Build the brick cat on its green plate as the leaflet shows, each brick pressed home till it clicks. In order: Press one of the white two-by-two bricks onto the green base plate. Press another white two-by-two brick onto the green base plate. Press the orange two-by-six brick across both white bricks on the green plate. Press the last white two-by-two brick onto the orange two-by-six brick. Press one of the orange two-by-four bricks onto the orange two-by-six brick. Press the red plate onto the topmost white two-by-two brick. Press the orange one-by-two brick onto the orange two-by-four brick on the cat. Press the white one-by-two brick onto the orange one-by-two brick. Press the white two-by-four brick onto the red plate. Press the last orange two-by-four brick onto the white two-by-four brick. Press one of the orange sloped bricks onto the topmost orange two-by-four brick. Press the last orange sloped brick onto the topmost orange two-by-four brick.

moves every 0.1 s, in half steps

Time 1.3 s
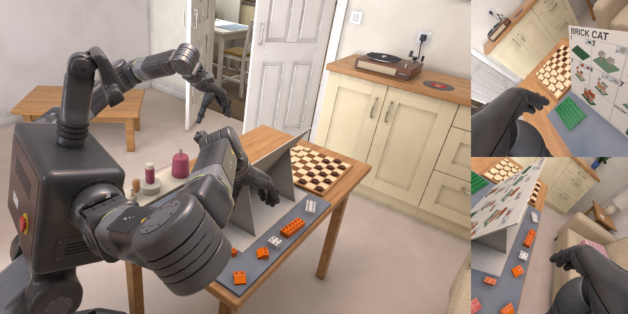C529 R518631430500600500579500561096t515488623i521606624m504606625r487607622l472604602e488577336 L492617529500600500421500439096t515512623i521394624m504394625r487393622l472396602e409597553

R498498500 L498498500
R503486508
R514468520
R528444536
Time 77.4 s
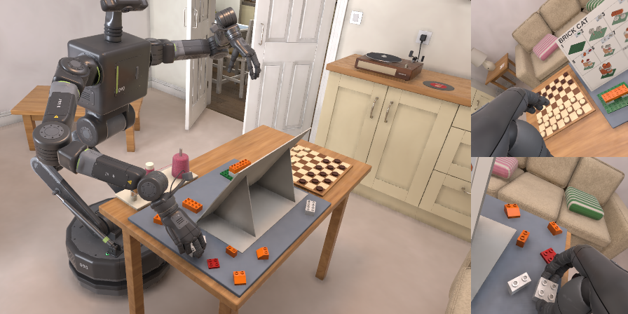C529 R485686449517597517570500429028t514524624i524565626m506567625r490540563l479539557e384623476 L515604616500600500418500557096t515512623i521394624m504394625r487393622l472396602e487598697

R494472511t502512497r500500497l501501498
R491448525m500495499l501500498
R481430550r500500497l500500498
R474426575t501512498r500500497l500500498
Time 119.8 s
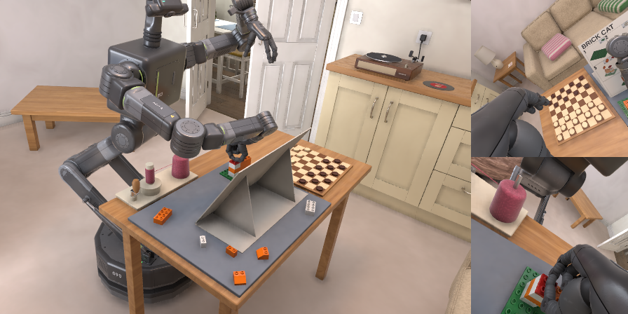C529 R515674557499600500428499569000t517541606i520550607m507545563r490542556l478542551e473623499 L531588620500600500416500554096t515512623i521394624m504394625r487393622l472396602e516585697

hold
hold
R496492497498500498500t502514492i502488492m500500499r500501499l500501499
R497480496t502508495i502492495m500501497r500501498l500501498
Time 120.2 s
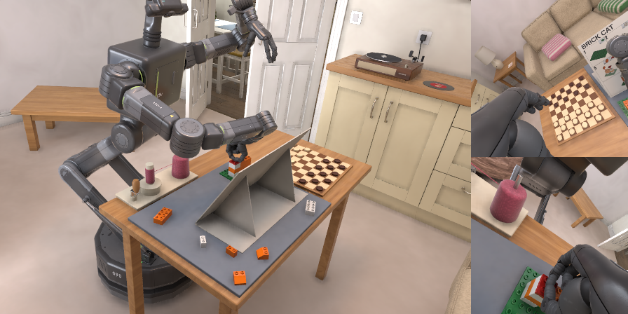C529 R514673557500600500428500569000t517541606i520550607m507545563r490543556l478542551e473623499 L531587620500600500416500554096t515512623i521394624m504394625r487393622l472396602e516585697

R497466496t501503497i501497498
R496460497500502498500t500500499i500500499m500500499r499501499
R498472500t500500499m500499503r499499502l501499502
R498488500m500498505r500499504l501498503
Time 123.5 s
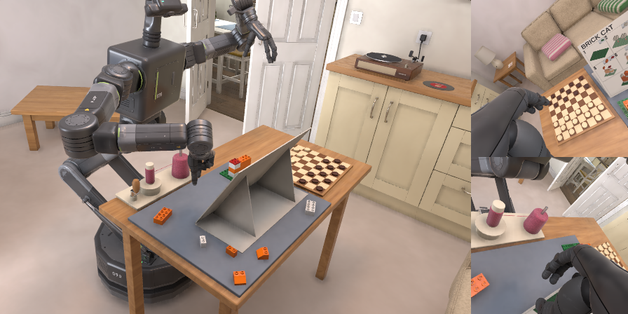C529 R481653489500600500504500600029t515525624i524568625m506569625r490540566l479539559e408608463 L531588620500600500416500554096t515512623i521394624m504394625r487393622l472396602e516586697

R497514385500538500500i500501500
R505516386500536500500
R515520387498538500500
R525524388498538500500
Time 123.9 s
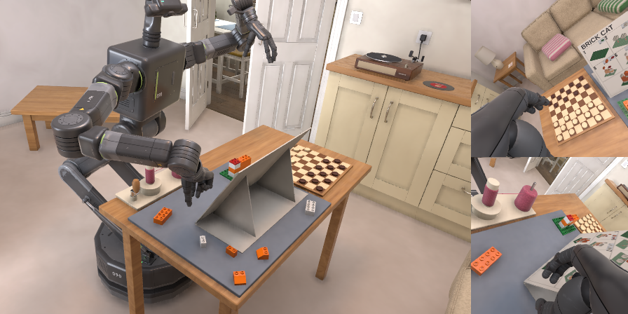C529 R482657466500600501529499596030t515524625i524569625m506569625r490540567l478539560e405608463 L530587620500600500416500554096t515512623i521394624m504394625r487393622l472396602e516586697

R542528399498538500500e544508502
R558532413498538500500e566510503
R580534444498534500500
R598538477498530500500
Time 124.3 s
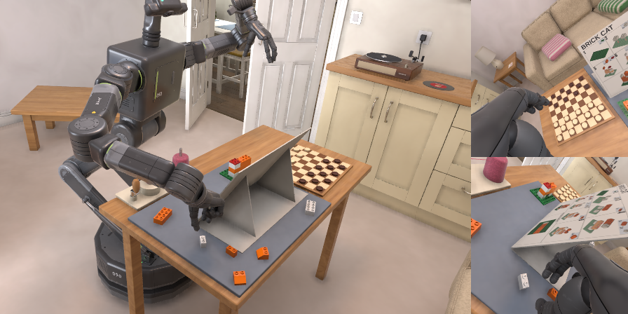C529 R492663448500600501552499585030t515524625i524569625m506569625r490540567l478539560e417610464 L530587620500600500416500554096t515512623i521394624m504394625r487393622l472396602e516585697

R608544504498524500500
R603548518498518500500
R574550518498512500500
R543544514498508500500
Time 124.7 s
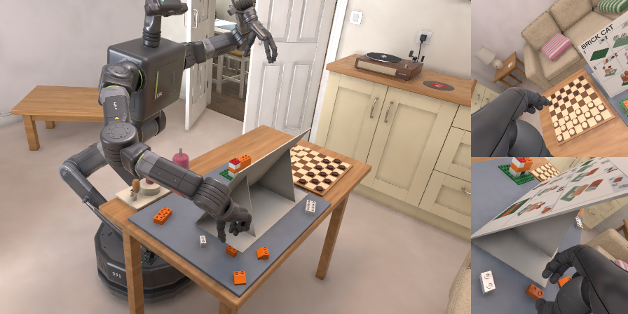C529 R510673449500600501563500577030t515525625i524569625m506569625r490540567l478539560e434616468 L531588620500600500416500554096t515512623i521394624m504394625r487393622l472396602e516585697

R517526506
R505508505
hold
hold
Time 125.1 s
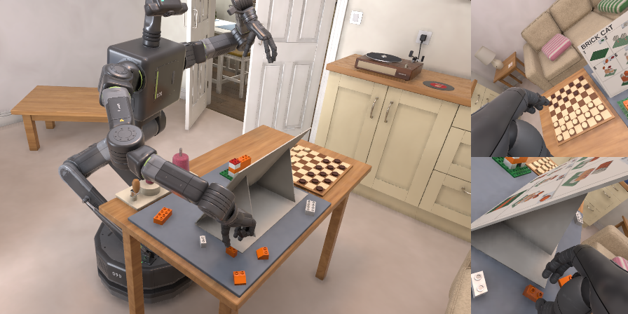C529 R513676450500600500565500576030t515525625i524569625m506569625r490540567l478539560e436617469 L530587620500600500416500554096t515512623i521394624m504394625r487393622l472396602e516585697

hold
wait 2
R499496504
hold
hold
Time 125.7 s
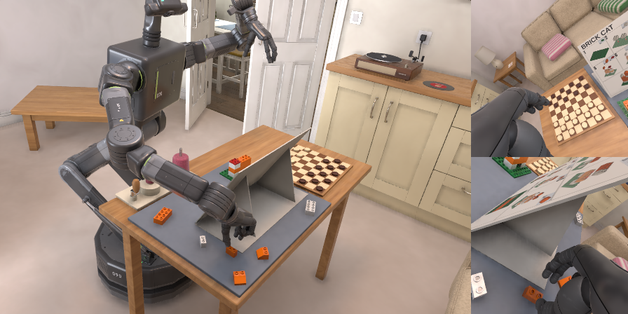C529 R513676450500600500565500576030t515525625i524569625m506569625r490540567l478539560e436617469 L531587620500600500416500554096t515512623i521394624m504394625r487393622l472396602e516585697

R500498500
hold
hold
R498516502
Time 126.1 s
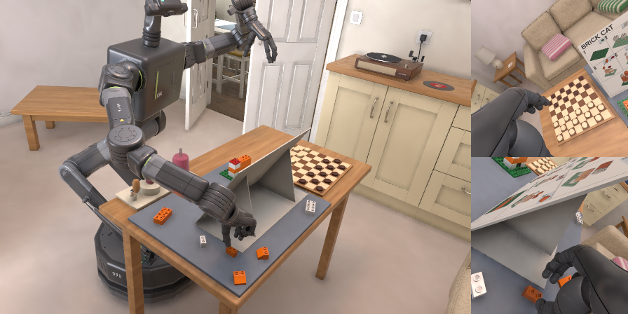C529 R513676450500600500565500576030t515525625i524569625m506569625r490540567l478539560e436617469 L531588620500600500416500554096t515512623i521394624m504394625r487393622l472396602e516585697

R496536501
R496548501
R498542502
R500524502500500498500
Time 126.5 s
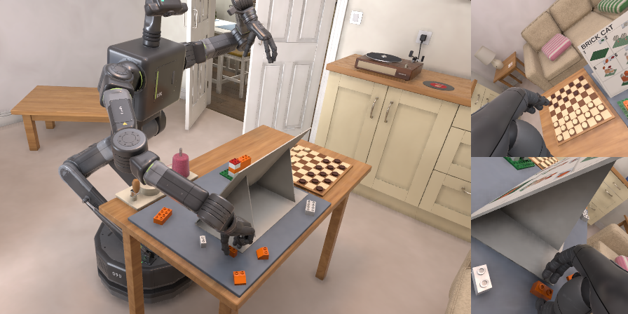C529 R513685450500600500565500576030t515525625i524569625m506569625r490540567l478539560e438621471 L531588620500600500416500554096t515512623i521394624m504394625r487393622l472396602e516585697

hold
hold
R498496502
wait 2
Rt500506500i500495500m500496500
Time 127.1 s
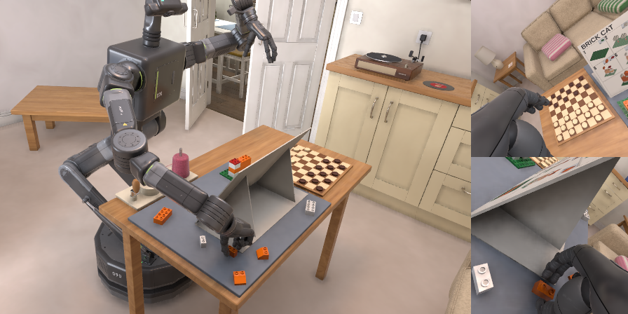C529 R513686450500600500565499576030t515525625i524569625m506569625r490540567l478539560e438622471 L531587620500600500416500554096t515512623i521394624m504394625r487393622l472396602e516585697

hold
Rt500506500i500495500m500496500
Rt500505500i500495500m500496500
Rt500505500i500495500m500496500
